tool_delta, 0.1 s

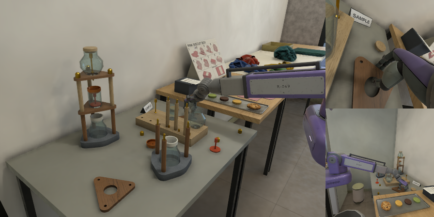R 155 572 1243, -1 100 2, -41 -2 91, 32, tips 15 21 122, 23 69 123, 6 67 123, -8 31 78, -18 32 70. Base. Camera 587, 1 40 92, 100 -2 0

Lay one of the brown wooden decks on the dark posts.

R500501502499500500483t500501500i500496500m500501500r500500499l501500500 B500500500
